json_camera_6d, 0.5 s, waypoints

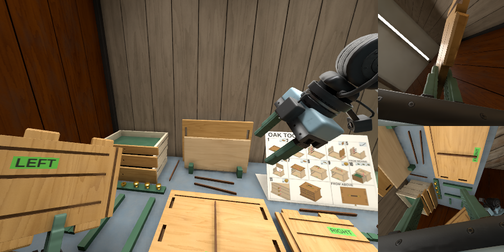R 178 44 343, -40 66 64, -4 68 -73, 70. L -293 209 333, 4 -97 23, -77 11 63, 12. Base. Head -4 17. Camera 493, 0 -96 -29
{"right": {"position": [0.178, 0.044, 0.343], "rotation": [0.914, 0.321, 0.249, -0.042, 0.683, -0.729], "gripper": 0.070}, "left": {"position": [-0.293, 0.209, 0.333], "rotation": [0.634, 0.204, 0.746, -0.772, 0.115, 0.625], "gripper": 0.012}, "base": [0.000, 0.000, 0.000], "head": [-0.072, 0.296]}

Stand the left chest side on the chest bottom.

{"right": {"position": [0.178, 0.037, 0.337], "rotation": [0.851, 0.523, 0.038, -0.289, 0.529, -0.798], "gripper": 0.058}, "left": {"position": [-0.272, 0.209, 0.315], "rotation": [0.414, 0.110, 0.904, -0.907, -0.035, 0.419], "gripper": 0.002}, "base": [0.000, 0.000, 0.000], "head": [-0.071, 0.296]}
